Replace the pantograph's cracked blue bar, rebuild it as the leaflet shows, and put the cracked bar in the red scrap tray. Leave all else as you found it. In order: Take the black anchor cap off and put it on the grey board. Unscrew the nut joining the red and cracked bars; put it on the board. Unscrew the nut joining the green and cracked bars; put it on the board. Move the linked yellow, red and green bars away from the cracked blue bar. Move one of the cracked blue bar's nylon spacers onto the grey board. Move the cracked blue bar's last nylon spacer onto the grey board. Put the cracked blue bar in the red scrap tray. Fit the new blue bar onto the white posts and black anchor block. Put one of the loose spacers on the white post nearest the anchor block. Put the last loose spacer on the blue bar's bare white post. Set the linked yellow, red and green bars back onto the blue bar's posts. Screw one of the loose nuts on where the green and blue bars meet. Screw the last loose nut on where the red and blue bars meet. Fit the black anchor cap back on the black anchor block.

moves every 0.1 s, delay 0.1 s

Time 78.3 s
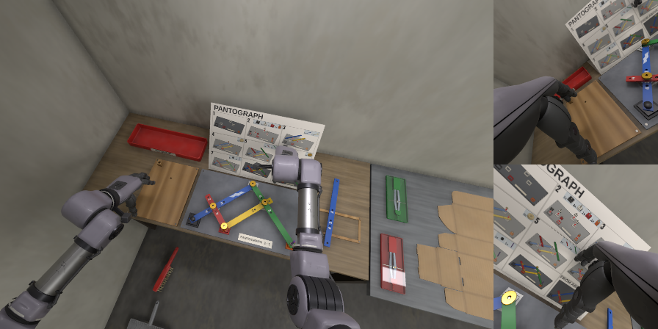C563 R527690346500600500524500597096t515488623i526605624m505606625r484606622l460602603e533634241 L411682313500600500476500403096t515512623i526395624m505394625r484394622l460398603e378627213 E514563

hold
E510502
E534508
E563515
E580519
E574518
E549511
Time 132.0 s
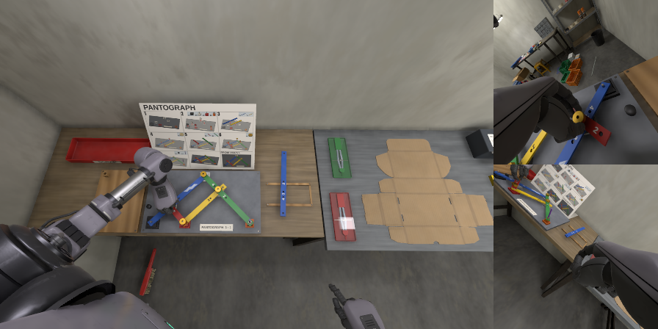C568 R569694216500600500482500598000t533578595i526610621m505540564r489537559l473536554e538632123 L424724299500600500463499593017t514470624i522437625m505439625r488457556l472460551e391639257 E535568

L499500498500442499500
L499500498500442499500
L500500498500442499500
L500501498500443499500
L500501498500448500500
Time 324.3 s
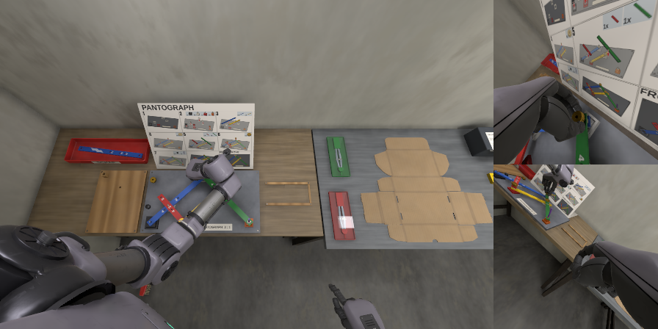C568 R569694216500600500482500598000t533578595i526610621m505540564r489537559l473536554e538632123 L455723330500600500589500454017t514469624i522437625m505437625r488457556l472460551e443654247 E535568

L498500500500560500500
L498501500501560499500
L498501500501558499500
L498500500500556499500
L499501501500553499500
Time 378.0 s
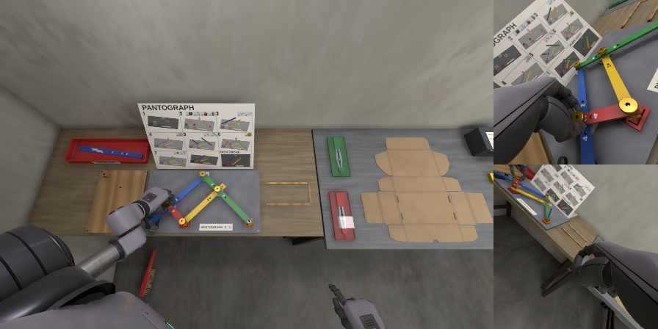C568 R569694216500600500482500598000t533578595i526610621m505540564r489537559l473536554e538632123 L423724298500600500452500412017t515469624i522437624m505439625r488457556l472460551e382629218 E535568

L500501500500536500500
L500501500499537500500
L500501500499538500500
L500501499499542500500
L501500499499547500500
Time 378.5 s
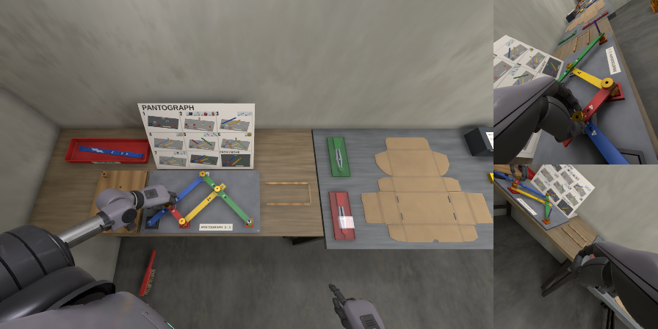C568 R569694216500600500482500598000t533578595i526610621m505540564r489537559l473536554e538632123 L422724298499600501406500466017t515469624i522437624m505439625r488457556l472460551e369620240 E535568

L501500500499551499500
L501500500499555499500
L501500500499557500500
L501500500499559500500
L500500500499559501500
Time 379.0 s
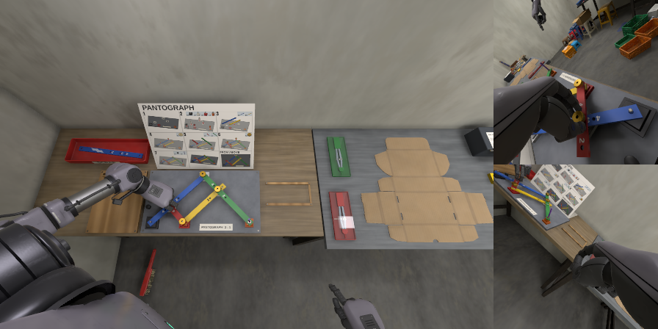C568 R569694216500600500482500598000t533578595i526610621m505540564r489537559l473536554e538632123 L423724298501600502413500549017t515470624i522437624m505439625r488457556l472460551e374625254 E535568

L500500500499558501500
L500500500499559502500
L500500501499558502500
L501500500500553502500
L501500500500542502500
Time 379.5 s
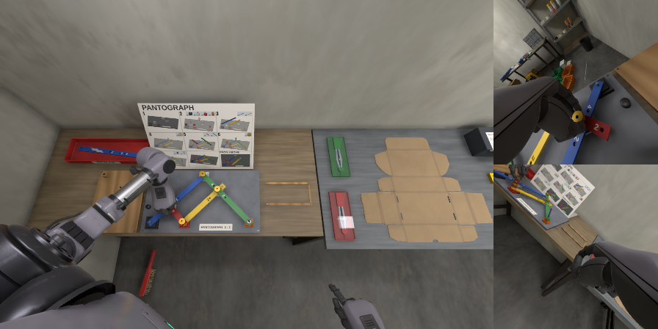C568 R569694216500600500482500598000t533578595i526610621m505540564r489537559l473536554e538632123 L423724298502600501505499600017t515469624i522436624m505439625r488457556l472460551e400645255 E535568

L500500500500528502500t501484495i499507498m500509496
Lt500498500i500501500m500501500
Lt500501500i500499500m500499500
hold
L500500500500494501500t500500499m500499500
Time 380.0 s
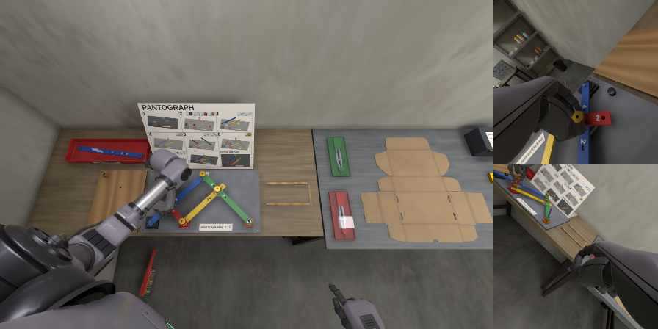C568 R569694216500600500482500598000t533578595i526610621m505540564r489537559l473536554e538632123 L423724298501600500529499596021t516471625i522435625m505437625r488457556l472460551e407648252 E535568

L500500500500484501500t500501500i500499500
L499500500500471500500t500503500i500497500m500497500
L499500500500456500500t500503500i500496500m500497500
L499499500500447500500m500497500r500500501l500500501
L499499500499443499500i500499500m500497500r500502505l500501504
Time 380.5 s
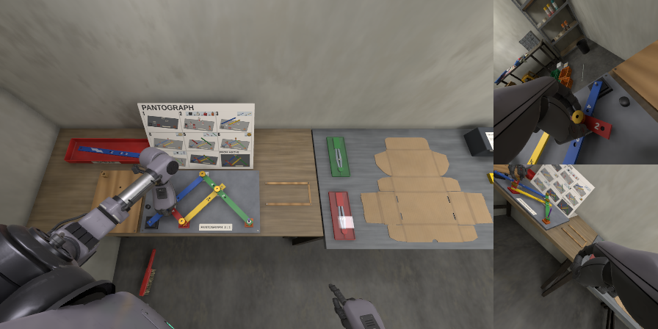C568 R569694216500600500482500598000t533578595i526610621m505540564r489537559l473536554e538632123 L423724298499600501481499598027t516474624i522431625m505434625r488457556l472460551e398643255 E535568

L500500499499442499500m500498500r500501505
L499500499500440499500i500501500r500501505l500501504
L500499499501441499500r500501505l500501504
L500500499500441499500r500501504l500501504
L500500499500443499500r500501503l500501503
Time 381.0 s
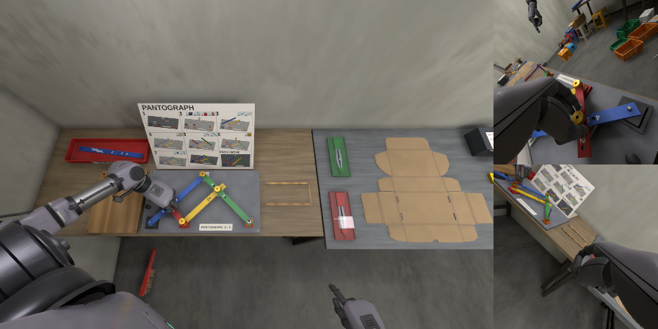C568 R569694216500600500482500598000t533578595i526610621m505540564r489537559l473536554e538632123 L423724298499600500406499535029t515475624i522431625m505432625r489459564l473461557e375626254 E535568

L500501499501446499500l500501502
L500501499501449500500
L501500499501454500500
L501499500501459499500
L500499500502462500500
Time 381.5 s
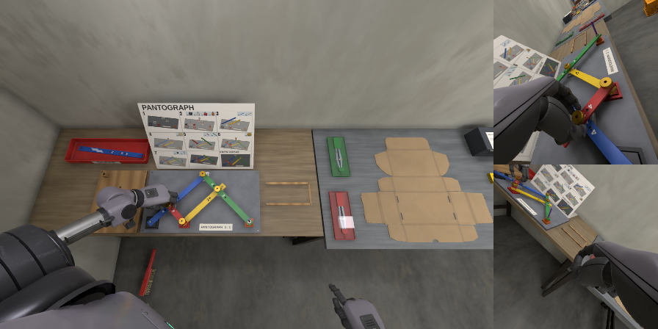C568 R569694216500600500482500598000t533578595i526610621m505540564r489537559l473536554e538632123 L423724298500600499418499443029t515475624i522431625m505432625r489460566l473463559e372623233 E535568

L500500500502464501500
L501500499501463501500
L502500499501464500500
L501500500502462500500
L501500500502458500500
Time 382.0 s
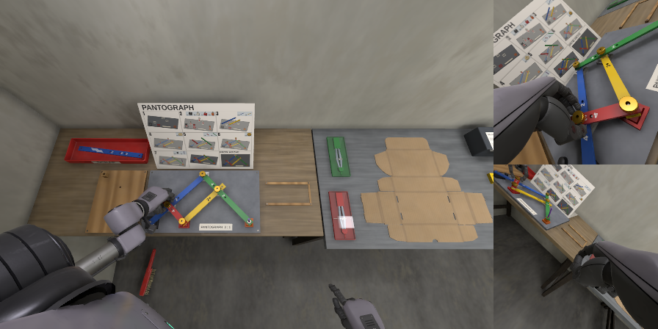C568 R569694216500600500482500598000t533578595i526610621m505540564r489537559l473536554e538632123 L423724298500600499462499408029t515475624i522431625m505432625r489460566l473463559e381629219 E535568

L502500500501454500500
L501500501500450500500
L501500501500445500500
L501500501500441500500
L501500500500442501500
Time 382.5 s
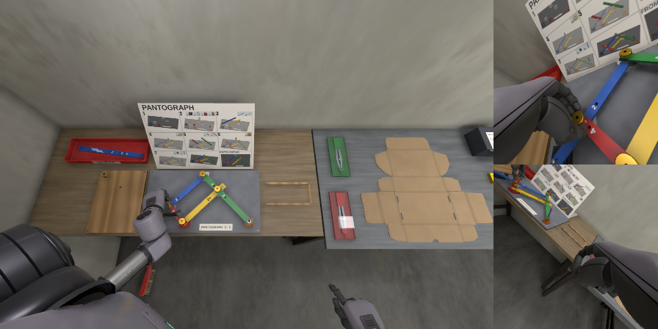C568 R569694216500600500482500598000t533578595i526610621m505540564r489537559l473536554e538632123 L423724298501600500547500412029t515475624i522431625m505432625r489460566l473463559e399638211 E535568

L501500500499442501500
L501500500499441500500
L501500501499442500500
L500500501499441500500
L500500501498443500500
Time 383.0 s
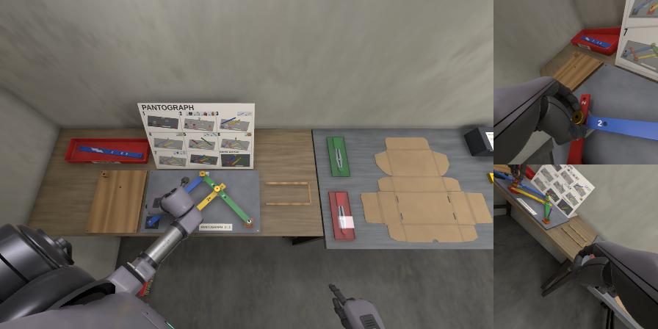C568 R569694216500600500482500598000t533578595i526610621m505540564r489537559l473536554e538632123 L423724299501600502600499495029t515475624i522431625m505432625r489460566l473463559e417649223 E535568

L500500500498446500500
L499499500498456500500
L500499500498468500500t499499501m500503500
L500500500498482500500t500496501i500503501m500505500
Lt500495500m500505500
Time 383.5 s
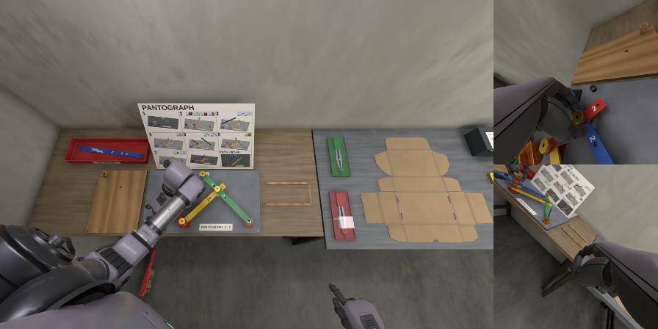C568 R569694216500600500482500598000t533578595i526610621m505540564r489537559l473536554e538632123 L423724299500600501575500566028t515475625i522431625m505433626r489460566l473463559e417652241 E535568

Lt500493499i500504500m500506499
Lt500494500i499506500m500501500
Lt500499500i499506500
Lt500492498i500504499m500504499
Lt502481494i499508497m500510496r500500497l500500498
Lt502476491i499510496m500512495
